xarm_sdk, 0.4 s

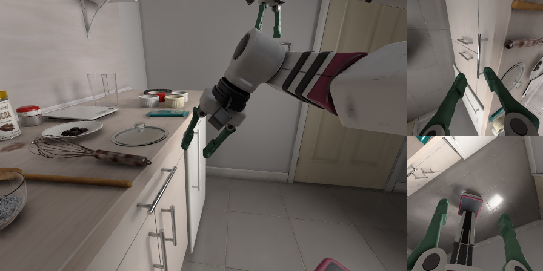R 525 45 444, 0 0 -100, 0 -100 0, 100. L 347 472 181, 42 28 -86, 42 79 46, 36. Camera 30 686 356, 75 -55 -37, -59 -81 0
right.set_servo_cartesian([524.7, 44.9, 443.6, -180.0, 0.0, 0.0])
right.set_gripper_position(850)
left.set_servo_cartesian([346.9, 472.1, 180.8, 152.1, 12.6, 145.5])
left.set_gripper_position(303)

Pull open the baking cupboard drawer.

right.set_servo_cartesian([524.9, 44.4, 443.5, -180.0, 0.0, 0.0])
left.set_servo_cartesian([343.0, 497.8, 126.4, 137.7, 11.2, 132.9])
